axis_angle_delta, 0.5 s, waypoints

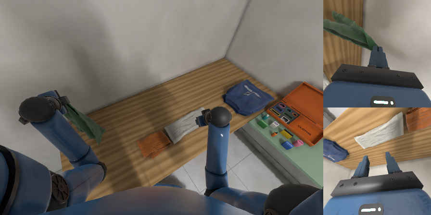R 463 -197 1147, 44 -1 -90, -27 95 -14, 48. L 441 467 1297, 63 41 -66, 55 36 75, 3. Base. Head 3 54. Camera 103 4 1757, 58 3 -81, 5 -100 0

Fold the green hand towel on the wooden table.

right position: 0.0 0.0 0.0
left position: 2.8 -2.9 0.1; rotation: -0.02 0.01 -1.00 3.4; gripper: 0.1
base: -0.2 0.2 3.1
head: -0.1 0.0
